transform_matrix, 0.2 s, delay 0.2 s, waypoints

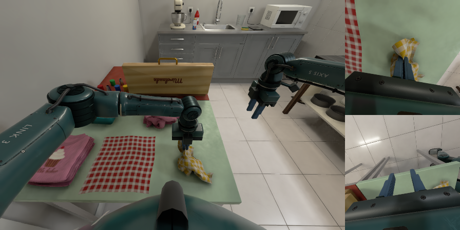R 534 -340 970, -1 1 -100, -100 1 1, 40. L 430 -55 871, 0 0 -100, -2 -100 0, 2. Base. Head 0 43. Camera 112 0 1349, 73 0 -68, 0 -100 0
right matrix: -0.010 -1.000 -0.011 0.534 -1.000 0.010 0.009 -0.340 -0.009 0.011 -1.000 0.970; gripper: 0.040
left matrix: 1.000 -0.016 0.000 0.430 -0.016 -1.000 -0.003 -0.055 0.000 0.003 -1.000 0.871; gripper: 0.002
base: 0.000 0.000 0.000
head: -0.001 0.752

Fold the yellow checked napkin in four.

right matrix: -0.010 -1.000 -0.011 0.534 -1.000 0.010 0.009 -0.339 -0.009 0.011 -1.000 0.970
left matrix: 1.000 -0.002 0.001 0.436 -0.002 -1.000 -0.001 -0.020 0.001 0.001 -1.000 0.847; gripper: 0.003
